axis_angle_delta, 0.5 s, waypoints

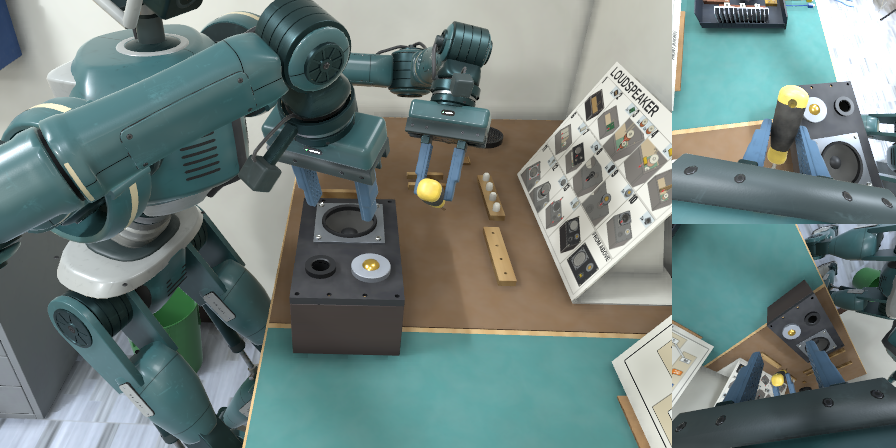R 393 -178 316, 1 37 -93, -100 6 1, 56. L 453 36 222, 2 -59 -81, -100 -2 -1, 32. Base. Camera 591 -676 656, -31 76 -57, 93 38 0

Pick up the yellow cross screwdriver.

right position: 0.5 5.2 0.4; rotation: 0.23 0.42 -0.88 38.2
left position: -4.0 -2.2 3.8; rotation: -0.90 0.03 -0.43 9.8; gripper: 0.0
base: 0.0 0.0 0.0
